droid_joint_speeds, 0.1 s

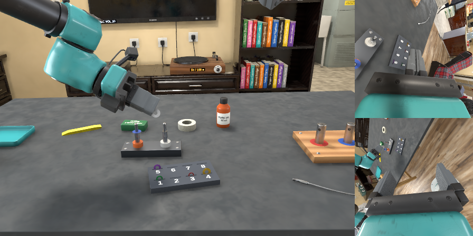R joints -8 -10 141 -49 13 -106, 446 -276 1145, 65 19 -74, -30 -83 -48, 94. L joints -5 54 67 53 49 121, 785 50 954, 27 -84 -48, -58 -54 61, 0. Camera 295 -247 1155, 83 40 -38, 42 -91 -3

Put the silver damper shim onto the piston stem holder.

[0.00, 0.00, 0.00, 0.00, 0.00, 0.00, 0.00, 0.23, 0.14, -0.29, 0.28, 0.39, 0.31, 1.00]
